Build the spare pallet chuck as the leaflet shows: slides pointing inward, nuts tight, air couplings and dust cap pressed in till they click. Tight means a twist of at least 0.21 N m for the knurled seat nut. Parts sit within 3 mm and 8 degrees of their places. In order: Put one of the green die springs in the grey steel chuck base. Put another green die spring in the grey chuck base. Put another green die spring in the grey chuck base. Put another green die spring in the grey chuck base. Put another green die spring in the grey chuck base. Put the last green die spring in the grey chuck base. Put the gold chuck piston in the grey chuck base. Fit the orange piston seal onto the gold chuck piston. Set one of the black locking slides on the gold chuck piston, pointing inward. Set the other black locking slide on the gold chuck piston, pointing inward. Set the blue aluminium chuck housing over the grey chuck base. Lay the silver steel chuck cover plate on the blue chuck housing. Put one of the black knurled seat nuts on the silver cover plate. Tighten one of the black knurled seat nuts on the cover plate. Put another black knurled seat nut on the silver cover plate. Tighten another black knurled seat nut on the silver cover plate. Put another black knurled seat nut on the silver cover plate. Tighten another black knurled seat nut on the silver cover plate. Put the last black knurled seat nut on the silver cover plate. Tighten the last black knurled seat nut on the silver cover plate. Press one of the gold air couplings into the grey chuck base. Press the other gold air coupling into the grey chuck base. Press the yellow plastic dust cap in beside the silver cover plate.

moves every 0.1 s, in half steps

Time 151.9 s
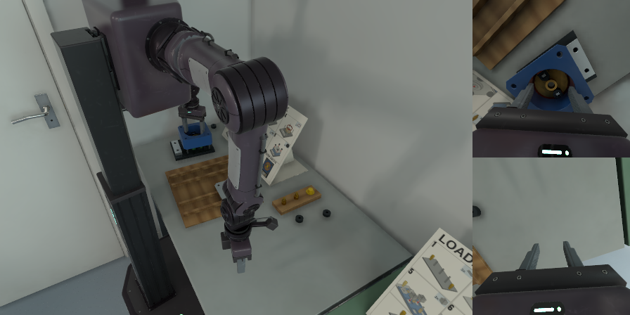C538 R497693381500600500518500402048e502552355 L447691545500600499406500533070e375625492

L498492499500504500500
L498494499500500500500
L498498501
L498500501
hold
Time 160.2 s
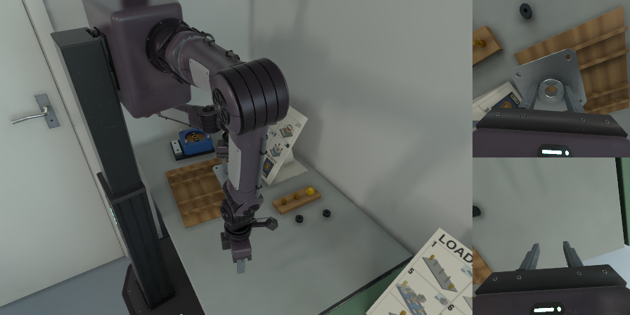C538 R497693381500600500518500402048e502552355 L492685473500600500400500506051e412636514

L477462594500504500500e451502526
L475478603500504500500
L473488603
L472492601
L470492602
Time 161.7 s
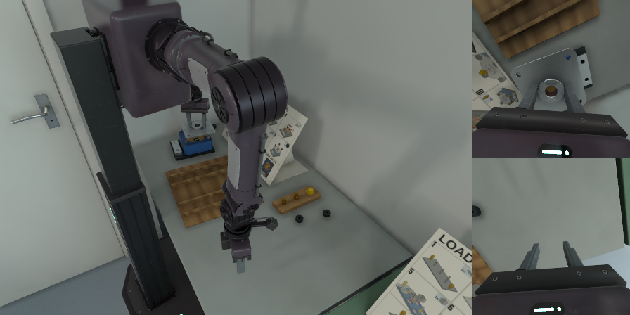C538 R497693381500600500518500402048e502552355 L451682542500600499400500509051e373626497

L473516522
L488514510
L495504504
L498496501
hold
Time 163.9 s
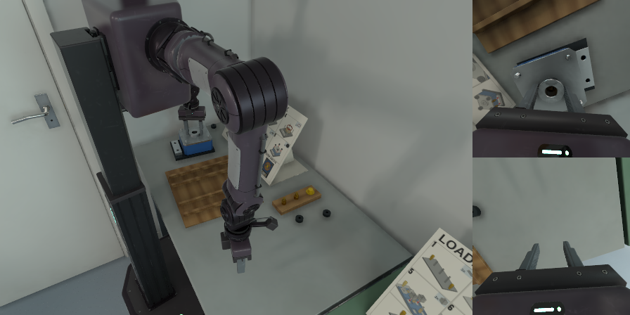C538 R497693381500600500518500402048e502552355 L447693545500600500400500507051e375626492

hold
L496504501500500500511
hold
hold
hold
hold
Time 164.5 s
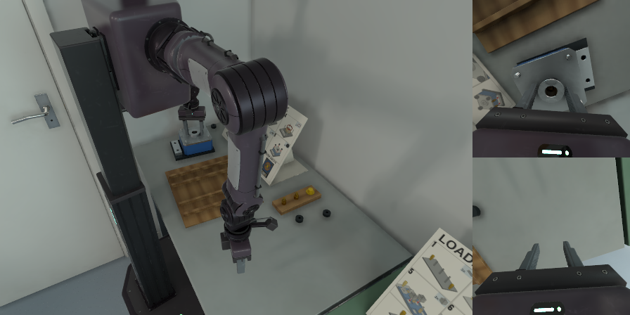C538 R497693381500600500518500402048e502552355 L447693545500600500400500507062e376626492

L498502501
hold
hold
L498488501
L498474501500498500500
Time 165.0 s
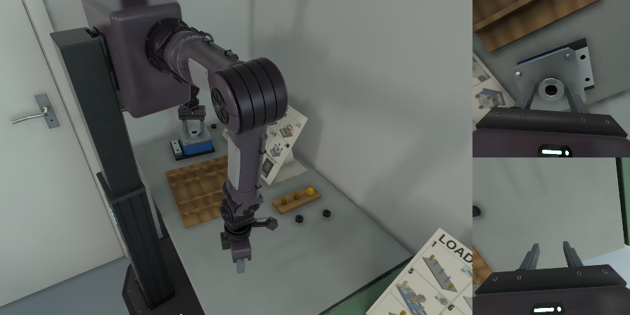C538 R497693381500600500518500402048e502552355 L447692545500600500400500507062e375626493

L502464508500492500500
L507460519500484500486
L517454537500474500500
L528448556500468500500e548528530
L539454572500466500500e566534544
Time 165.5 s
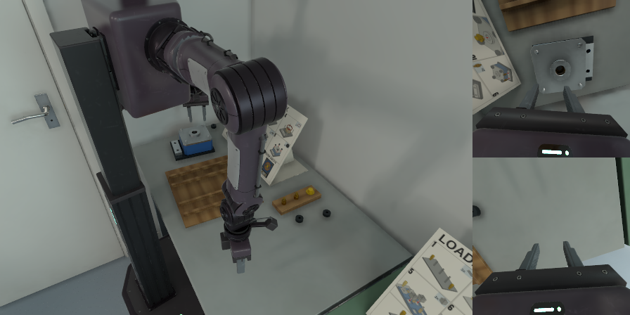C538 R497693381500600500518500402048e502552355 L453679555500600500401500485048e381629498

L544466581500468500500e571532559
L545490587500468500500e572526565
L543518588500468500500e573518559
L539536580500472500500e564510551
L534546567499474498500e556504543
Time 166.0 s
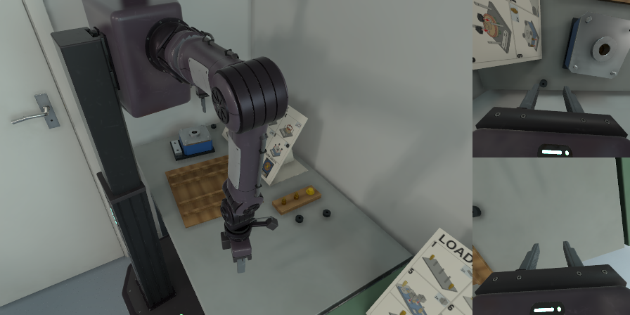C538 R497693381500600500518500402048e502552355 L465682578500600499410499456048e400636514

L522554548501478498500e541502526
L512558528502484499500e526500509
L503564512502490499500
L499564502
L498548499
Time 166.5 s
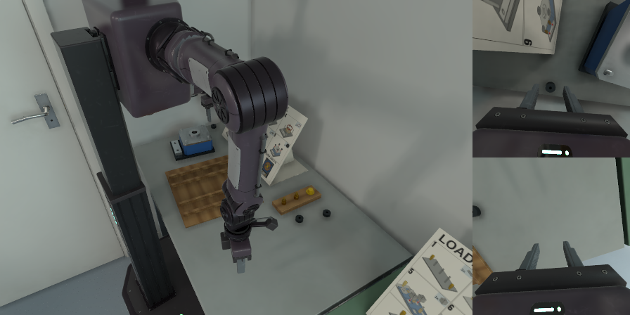C538 R497693381500600500518500402048e502552355 L468697583500600499415500447048e408636517

L498528501
L498514501
hold
hold
hold
L493510506507500504500
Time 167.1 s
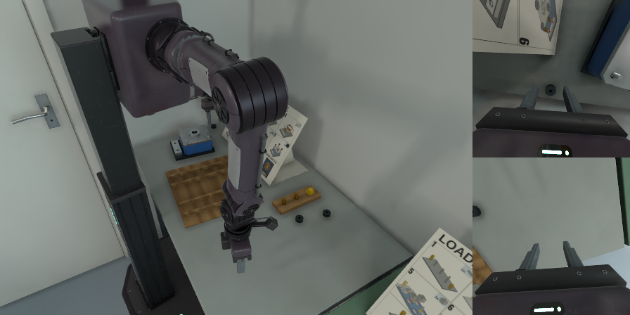C538 R497693381500600500518500402048e502552355 L468701583500600500415500447048e409636516

L489520513515500508500
L488532516
L491538513502500501500
L495532505
L497520503
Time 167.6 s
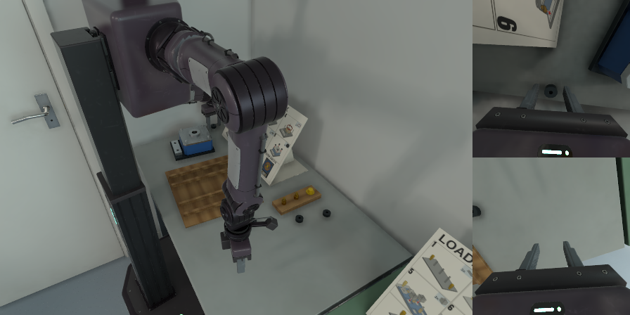C538 R497693381500600500518500402048e502552355 L466710586496600506415500447048e408636519

hold
L498502501
L498500501500500500460
L498500501500500500460
L498498501500500500460
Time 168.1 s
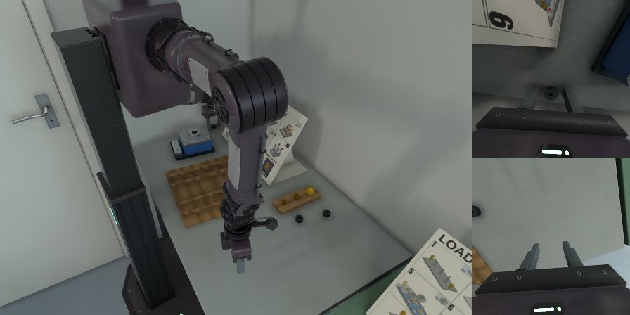C538 R497693381500600500518500402048e502552355 L466711587496600506415500447048e408636519

hold
hold
L498500501500500500461
hold
hold
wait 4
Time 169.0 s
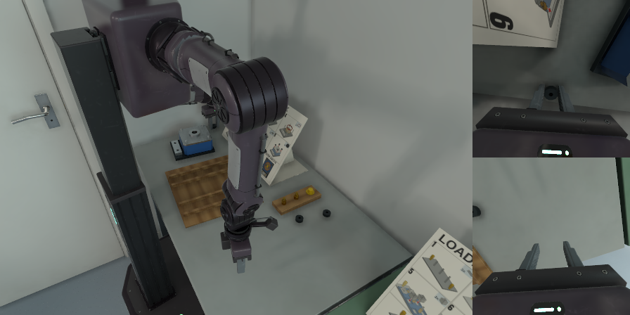C538 R497693381500600500518500402048e502552355 L466711586496600506415500447026e408636519

L506484486494500493500
L514464475487500491500
L507442481490498494500
L500428494495496497500
L498422499498488501500
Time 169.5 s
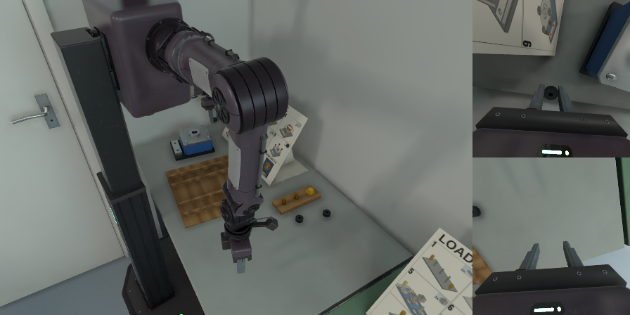C538 R497693381500600500518500402048e502552355 L468697583500600500417500445026e408636516

L496424499500482500500
L487436491500482500500
L476452475498482501500
L458468456498478501500
L445478437500472500500
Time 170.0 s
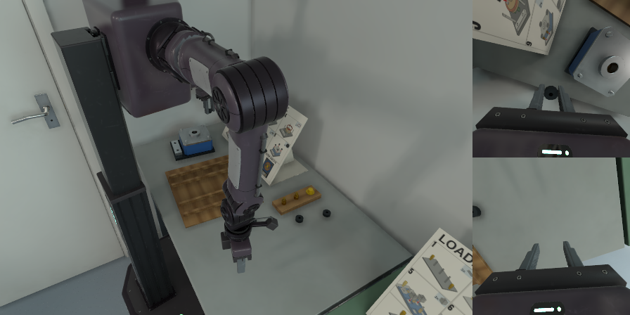C538 R497693381500600500518500402048e502552355 L462683575500600500430500429026e399636515

L433488425500470500500
L430494422500470500500
L432498420498470501500
L435500423498472501500
L445502430500476500500
